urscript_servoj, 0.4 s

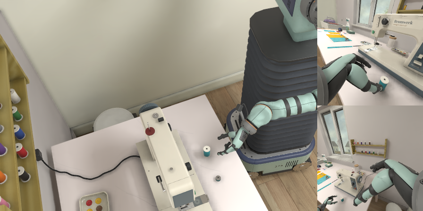R joints 69 67 -32 122 -109 63 -123, 420 -63 562, -11 75 -65, 96 25 13, 81, tips 13 -10 103, 18 89 104, 3 90 105. L joints -16 15 -1 104 -21 -40 132, 404 378 81, 79 -21 -57, -26 -97 0, 37, tips 13 -5 105, 13 -73 105, 5 -37 63. Torso joints 346. Camera 603 1044 1298, 0 -60 -80, -98 14 -11
servoj([1.2014, 1.1608, -0.5534, 2.1251, -1.9044, 1.1003, -2.1425]) # right
rq_move(0) # right
set_thumb([0.013, -0.010, 0.103]) # right
set_index([0.018, 0.089, 0.104]) # right
set_middle([0.003, 0.090, 0.105]) # right
servoj([-0.2843, 0.2600, -0.0227, 1.8164, -0.3746, -0.7048, 2.3035]) # left
rq_move(137) # left
set_thumb([0.013, -0.005, 0.105]) # left
set_index([0.013, -0.073, 0.105]) # left
set_middle([0.005, -0.037, 0.063]) # left
set_torso([0.346])

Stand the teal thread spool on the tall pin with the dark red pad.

servoj([1.2016, 1.1618, -0.5521, 2.1263, -1.9035, 1.1007, -2.1419]) # right
servoj([-0.2738, 0.2684, -0.0389, 1.7823, -0.4123, -0.6950, 2.3489]) # left
rq_move(224) # left
set_thumb([0.014, -0.028, 0.102]) # left
set_index([0.014, -0.051, 0.102]) # left
set_middle([0.005, -0.037, 0.060]) # left
